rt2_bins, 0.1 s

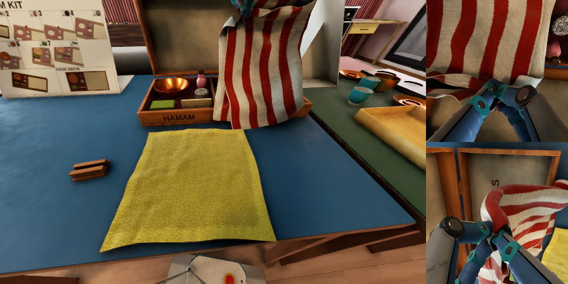R 619 -129 255, 21 6 -98, -85 50 -15, 3, tips 0 -10 119, -2 0 124, 0 6 123, -11 0 116. L 586 0 242, 40 -8 -91, -78 50 -39, 2, tips 0 3 123, 4 0 127, 0 -12 119, -10 0 116. Base. Head 8 45. Camera 158 11 253, 70 10 -71, 14 -99 0

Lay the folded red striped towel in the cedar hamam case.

0 138 130 118 131 116 128 255 128 128 128 128 128 128 128 128 128 128 128 128 139 130 117 127 121 127 255 128 128 128 128 128 128 128 128 128 128 128 128 128 128 128 128 128
